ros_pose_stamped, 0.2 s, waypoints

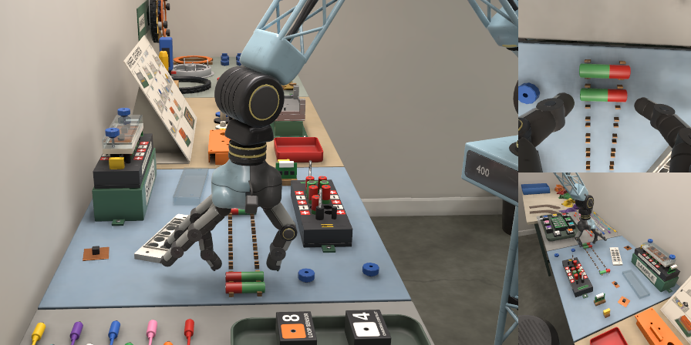R 688 -33 46, 3 -2 -100, 94 -35 3, 74, tips 0 -50 176, 30 125 157, 0 48 178, -30 124 157. Camera 1043 862 558, -37 -86 -35, -92 39 0
pose: {position: {x: 0.6883, y: -0.0327, z: 0.0461}, orientation: {x: 0.821, y: 0.570, z: 0.006, w: 0.014}}
gripper: {position: 0.0739}
thumb: {thumb_x: 0.0000, thumb_y: -0.0496, thumb_z: 0.1759}
index: {index_x: 0.0303, index_y: 0.1250, index_z: 0.1565}
middle: {middle_x: 0.0000, middle_y: 0.0476, middle_z: 0.1780}
ring: {ring_x: -0.0303, ring_y: 0.1243, ring_z: 0.1572}

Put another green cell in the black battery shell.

pose: {position: {x: 0.6878, y: -0.0335, z: 0.0350}, orientation: {x: 0.821, y: 0.570, z: 0.006, w: 0.014}}
gripper: {position: 0.0749}
thumb: {thumb_x: 0.0000, thumb_y: -0.0506, thumb_z: 0.1759}
index: {index_x: 0.0303, index_y: 0.1251, index_z: 0.1564}
middle: {middle_x: 0.0000, middle_y: 0.0480, middle_z: 0.1780}
ring: {ring_x: -0.0303, ring_y: 0.1242, ring_z: 0.1573}
